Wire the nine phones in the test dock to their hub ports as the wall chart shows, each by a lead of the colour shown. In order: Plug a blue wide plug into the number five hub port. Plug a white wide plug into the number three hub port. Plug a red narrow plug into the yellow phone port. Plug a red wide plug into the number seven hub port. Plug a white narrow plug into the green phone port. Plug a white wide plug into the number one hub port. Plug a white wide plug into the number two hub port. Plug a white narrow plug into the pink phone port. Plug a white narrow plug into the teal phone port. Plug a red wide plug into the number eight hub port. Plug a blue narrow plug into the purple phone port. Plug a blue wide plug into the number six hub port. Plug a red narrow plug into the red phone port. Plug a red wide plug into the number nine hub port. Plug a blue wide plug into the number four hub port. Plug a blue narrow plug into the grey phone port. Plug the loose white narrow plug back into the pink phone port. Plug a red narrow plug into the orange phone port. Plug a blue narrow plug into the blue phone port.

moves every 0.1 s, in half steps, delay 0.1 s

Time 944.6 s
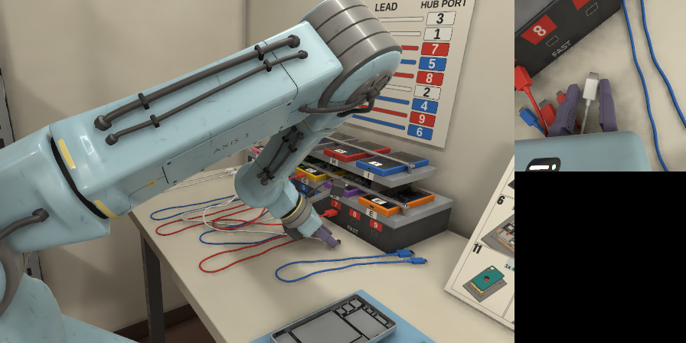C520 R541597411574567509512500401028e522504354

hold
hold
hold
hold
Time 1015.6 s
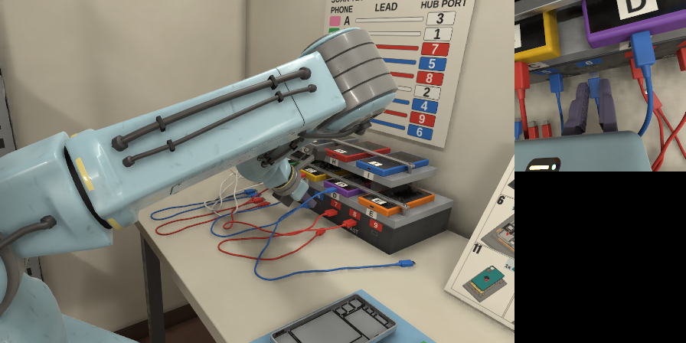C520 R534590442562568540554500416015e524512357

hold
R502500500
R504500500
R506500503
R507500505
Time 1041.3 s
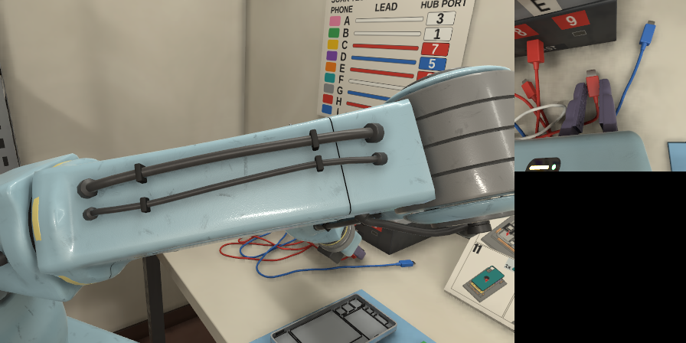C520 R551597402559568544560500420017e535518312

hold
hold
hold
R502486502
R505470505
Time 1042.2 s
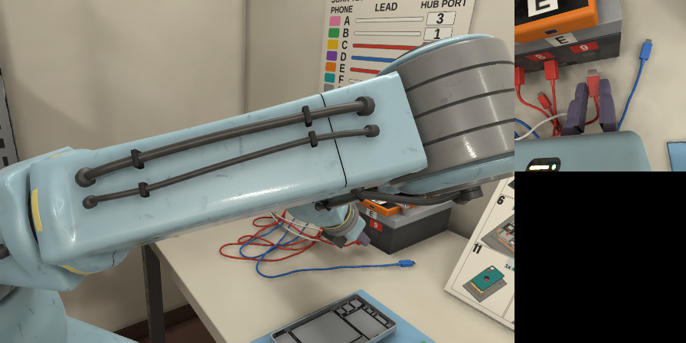C520 R554591405561568541556500417016e534513315

R513496510
hold
hold
hold
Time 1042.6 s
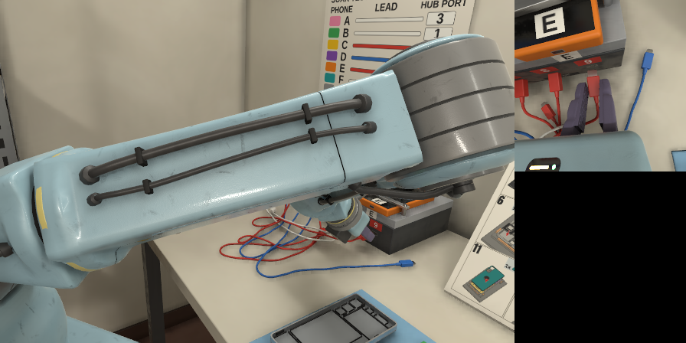C520 R556591407562567540554500416016e534513318

hold
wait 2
R502502500
R506502503
R507500505
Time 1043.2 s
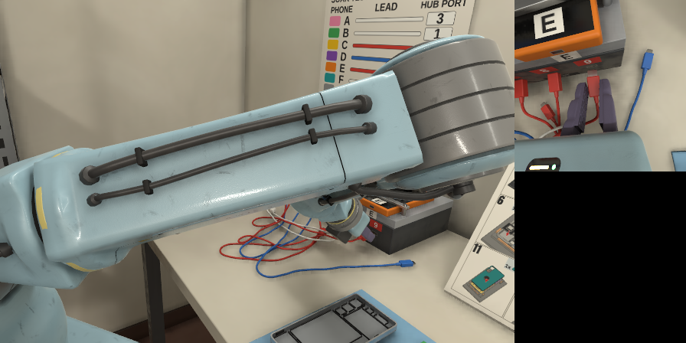C520 R556591407562567540554500416016e534513318

R507500505
R509500505
R511500507
R511500507
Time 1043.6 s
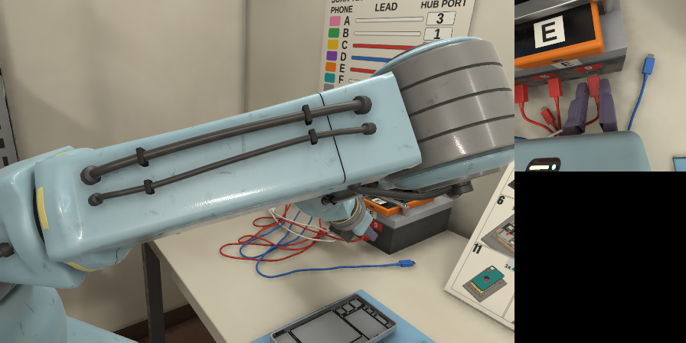C520 R558591408562567540554500416015e534514319

R513500508
R517500510
R519500510
R521500513
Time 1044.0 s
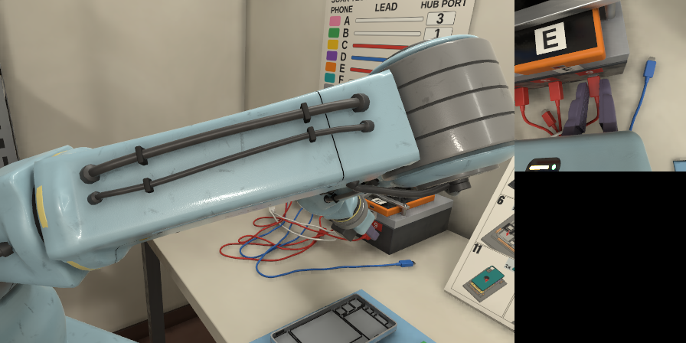C520 R559591409561568540555500416015e534514319

R521500511
R502500500500500498500
R500500500502502498500
hold
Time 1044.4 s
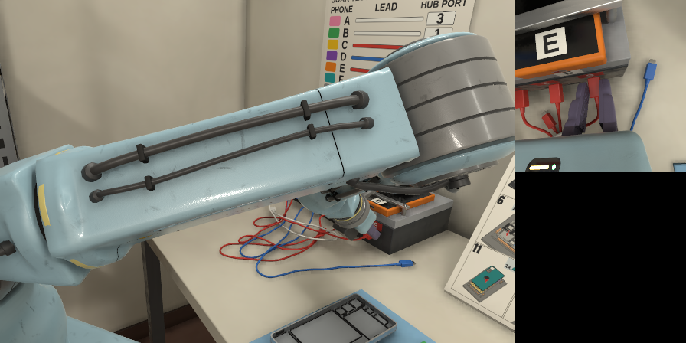C520 R559591409561568540555500416015e534513320

hold
hold
hold
R502500498500500498514
R502500498500500498509
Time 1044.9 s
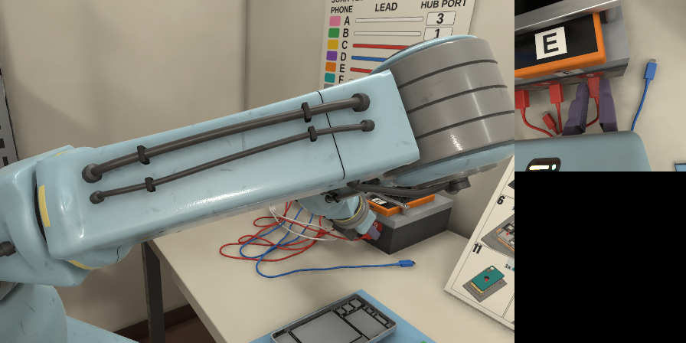C520 R559591409562568540554500416015e534513320

hold
hold
R494494497
R483480490
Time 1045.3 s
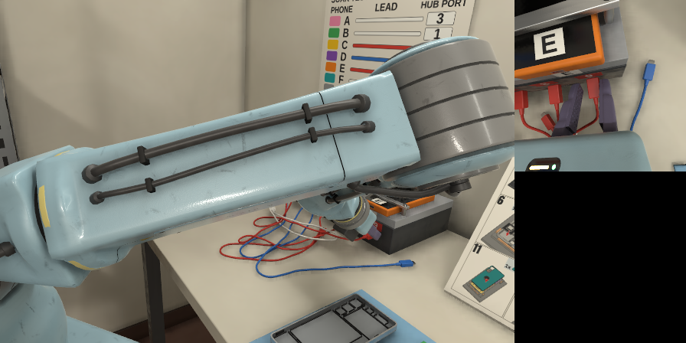C520 R560591409562567540554500416024e534514319

R469466486
R457460493
R440460511500498500500e484462514
R423462535500496500500e483466538
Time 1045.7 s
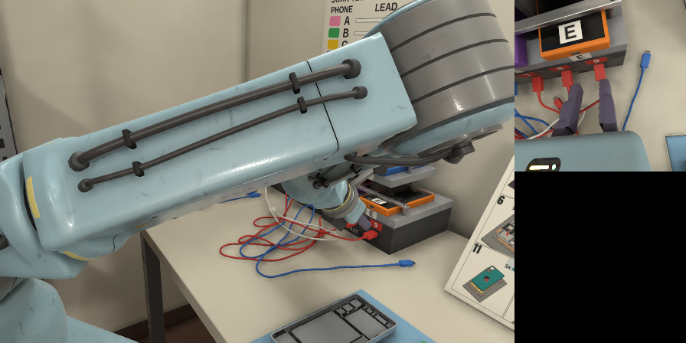C520 R552583407562567540555500416024e532507318

R413464550502494500500e479464558
R409464556502494498500e474462567
R409464554500494498500e472464569
R409464554500494498500e467464571
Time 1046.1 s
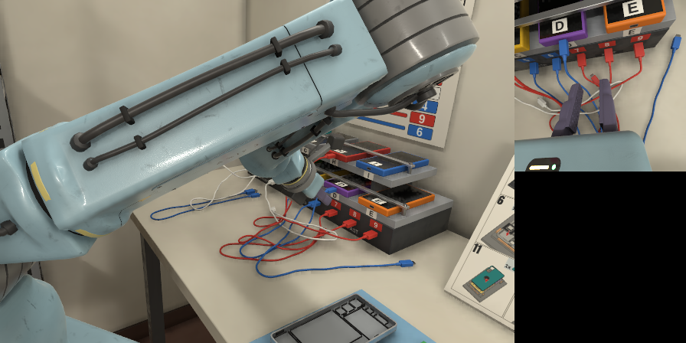C520 R536576416561566543558500418024e527499329

R413472556e465472574
R418492559500496500500e470492579
R431508558502494500500e477508574
R455520543502496498500e487520557
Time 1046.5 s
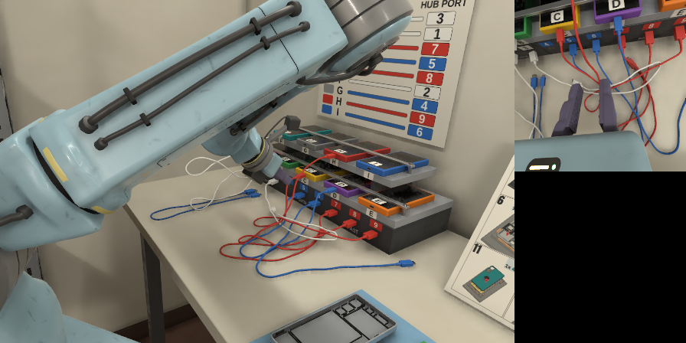C520 R515571430560565546561500421024e520494345

R479520526500498498500
R493512511
R498504502
hold
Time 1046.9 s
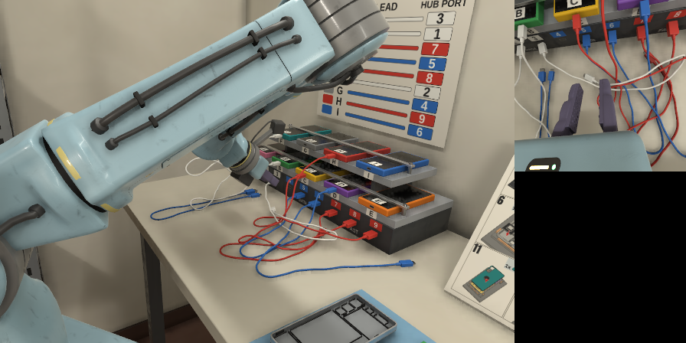C520 R511575435560565547562500422024e518497354

hold
R488504517500502502506
R476510535500504502500
R463518554498506502500
R456520563498506502500e467526577
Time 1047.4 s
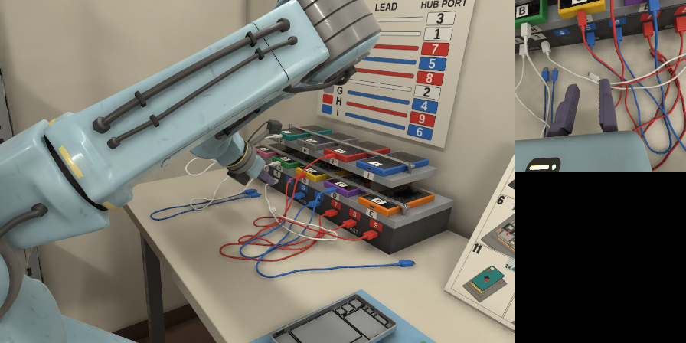C520 R509575437560565547561500421028e517498359

R451520571498508502500e462530580
R453522569498508502500e458532578
R462524566500508502500e460532568
R475528561500506502500e467538556
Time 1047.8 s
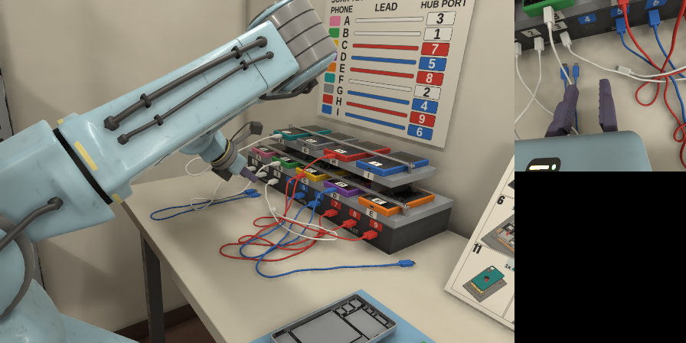C520 R499580453562567542557499418030e508504375

R500530552e486542537
R523532541e502544520
R537524531e509536507
R537514527e510528501
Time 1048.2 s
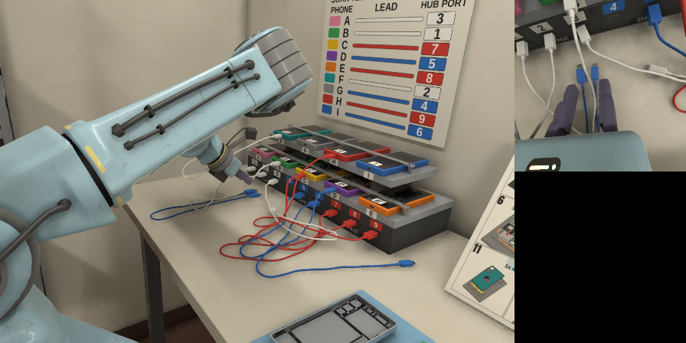C520 R498587465562567540554500416030e505512384

R538504523e510522499
R538502523
R536500520
R530500518
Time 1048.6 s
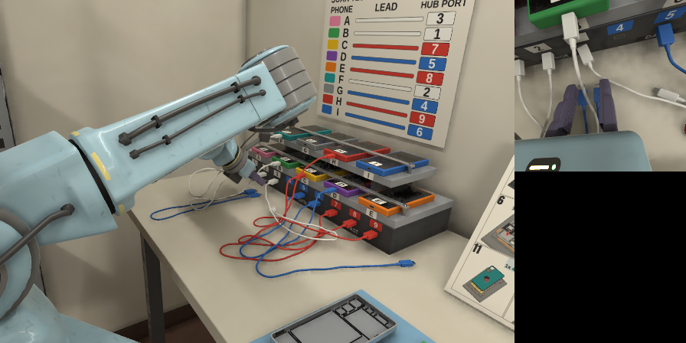C520 R506588470562567540554500416030e506517385

R517500510
R505500505
hold
hold
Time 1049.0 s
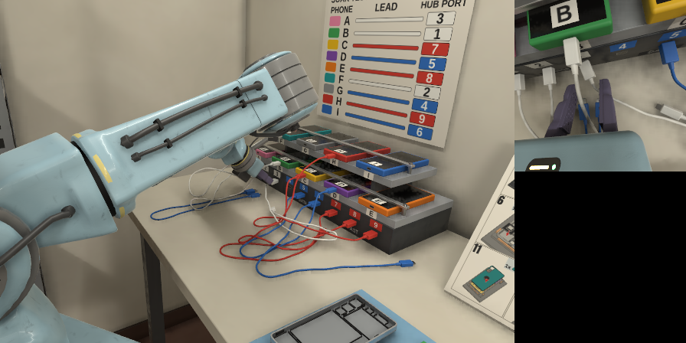C520 R510589473562568540554500416030e507519385

R513504510
R526508519
R526516519
R517518512500500500491e503526504
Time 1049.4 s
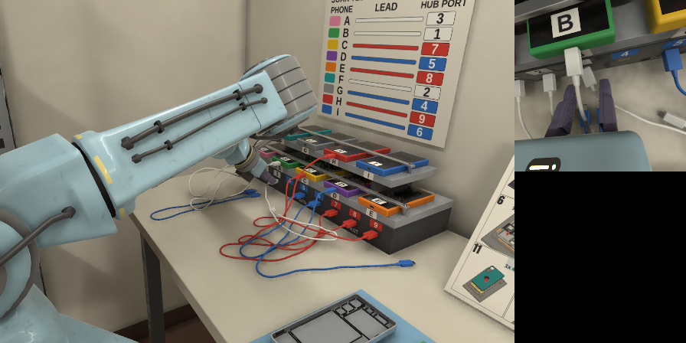C520 R513589475562567540554500416030e507521385

R507512507
R501504506500500500479
R495500507
R497500506
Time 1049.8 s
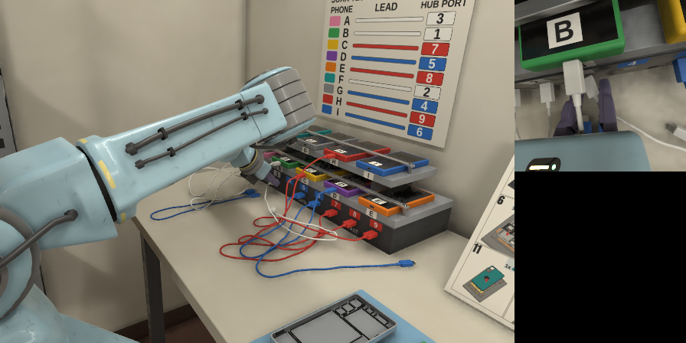C520 R515592477562568540555500416022e507524386

R502500504
hold
hold
hold
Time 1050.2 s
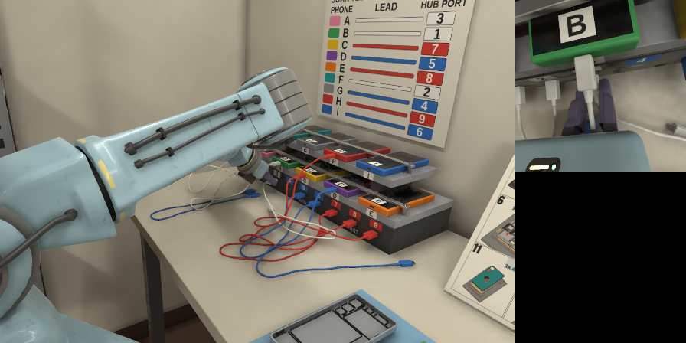C520 R513592479561568541555500417015e506525387

hold
R502498498495504505500
R498498500493504511500
R496498500495502507500
hold
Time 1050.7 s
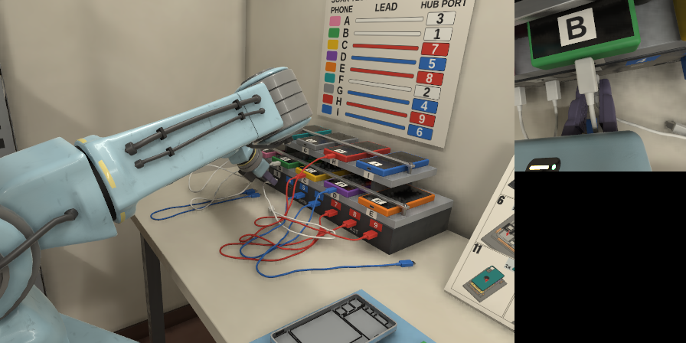C520 R513592479559571538554500416015e506524387

hold
hold
R500500500
R504500502
R507500505
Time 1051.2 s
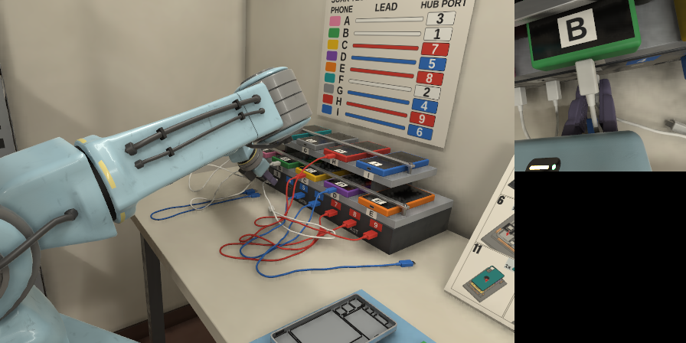C520 R513592479558572537554500416015e506524388

R513500508
R515500510
R517500510
R502502500500500500500
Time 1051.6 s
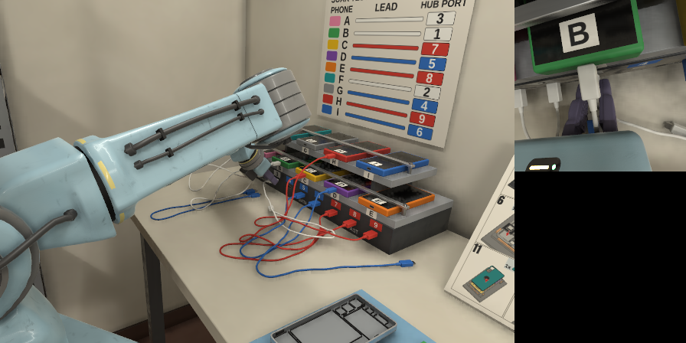C520 R513592479558573537554500416015e505525388

R502500500
hold
R502500500
hold
hold
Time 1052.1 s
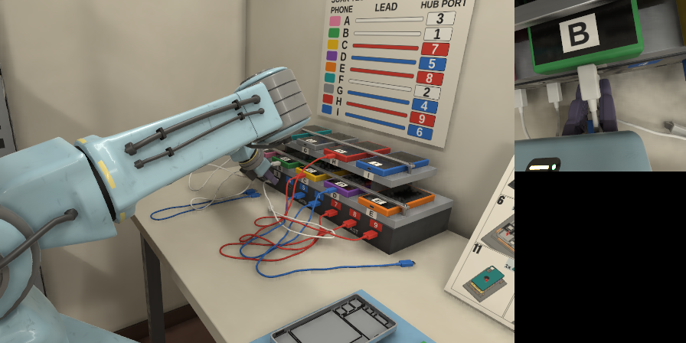C520 R513592479558573537555500416015e505524388

hold
R502500500500500500514
R502500500500502498509
hold
R498500500500500500500
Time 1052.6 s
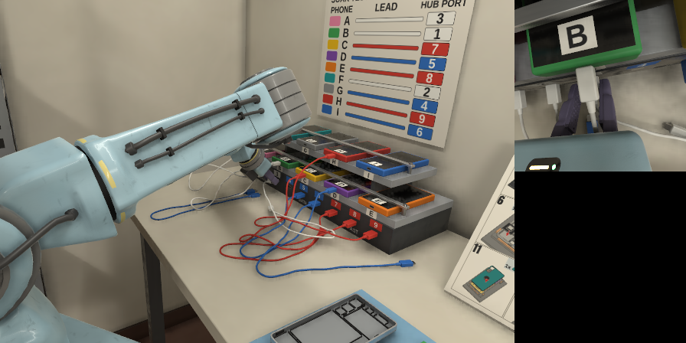C520 R514592479559572537554499416024e505524388

R500498498500500500504
R491492491502500496500
R482486484505500493500
R471482476505500493500
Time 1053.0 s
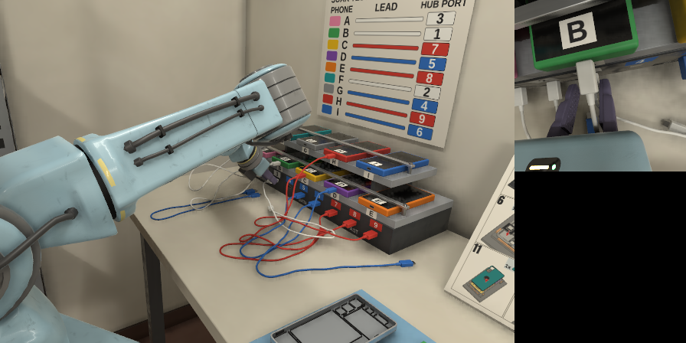C520 R512591478560571538554500416028e505523388

R463484473505500495500
R455486470e494474497
R449488472500500498496e492476499
R442492481e481480510
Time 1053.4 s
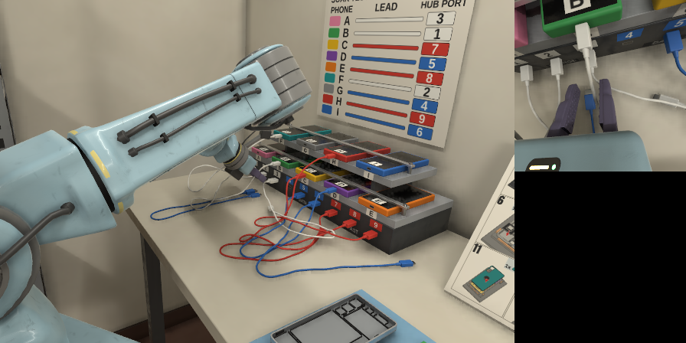C520 R504587472562567540554500416028e505517386

R434494494500502500500e469484521
R443496503
R459498505
R477498503
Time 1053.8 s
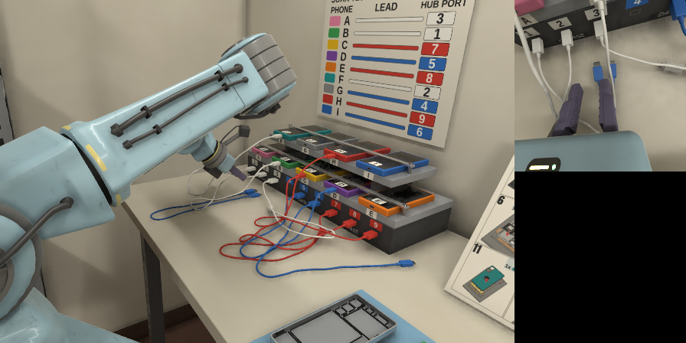C520 R492586471563567540554500416024e499513390

R492500501
hold
hold
R515512510500500500496
R530524518
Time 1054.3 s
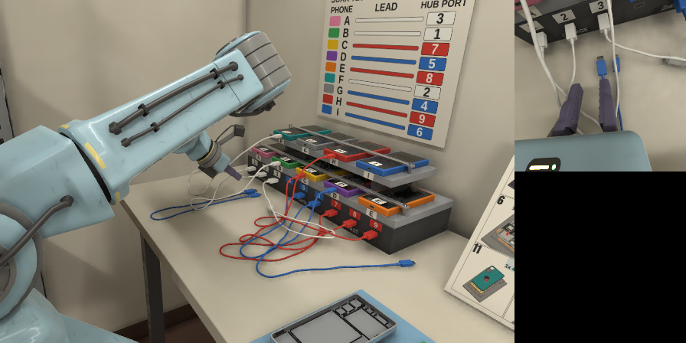C520 R490586471563567540553500415024e497513391

R536532520
R532532518e512538503
R527524507500500500500e512528499
R523518497e515518494
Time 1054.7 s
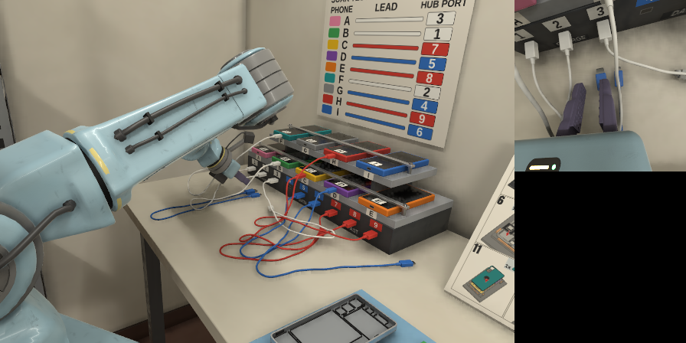C520 R496592475563567539553500415020e499519392

R513510495
R504508498
R500510500
R498514500
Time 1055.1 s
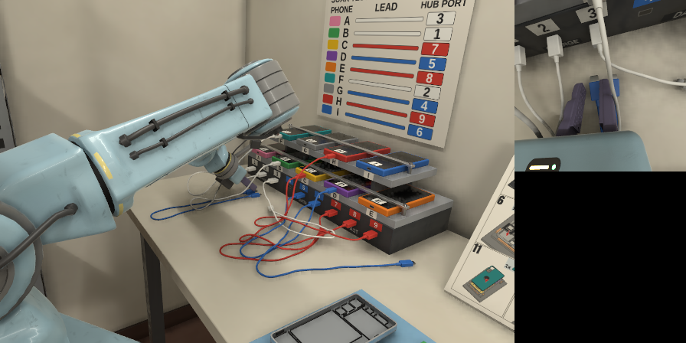C520 R500595475563567539553500415020e501522391

R500514500
R500514500
hold
R500504500
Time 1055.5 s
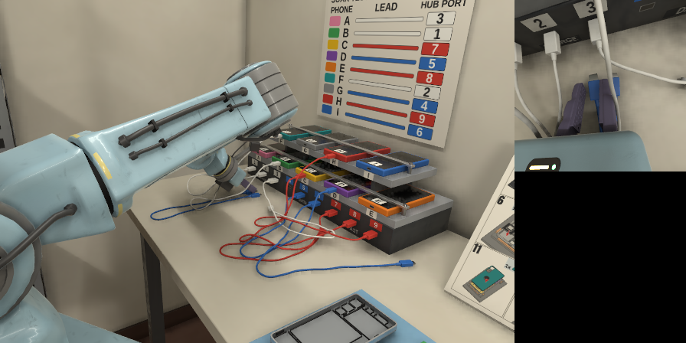C520 R499596475563567540553500415020e501523392

hold
hold
R500500500500500500489
hold
hold
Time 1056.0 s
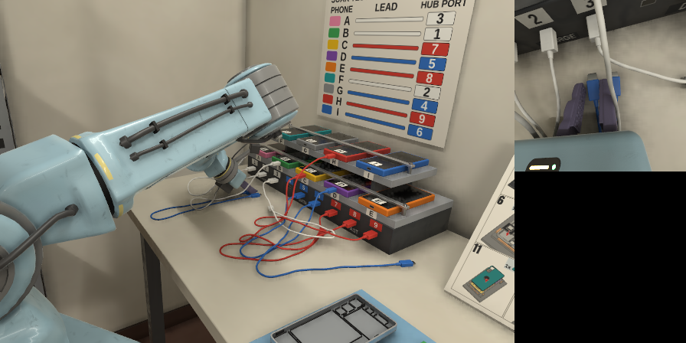C520 R499597475563567539553500415017e501524392

hold
hold
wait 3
R491486495
R477472487
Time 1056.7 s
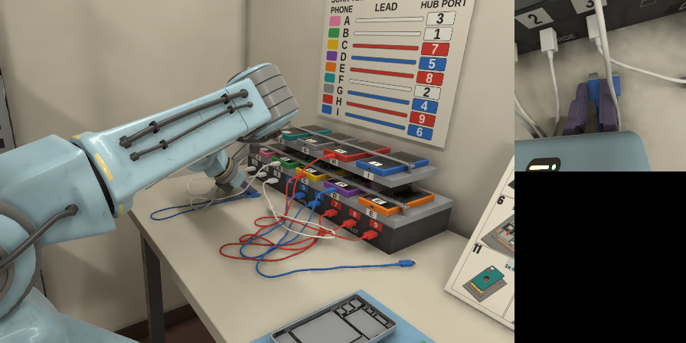C520 R499597475563567539553500415015e501524392

R464456478
R461446471e493448487
R484440462e507446473
R519442456e521446458
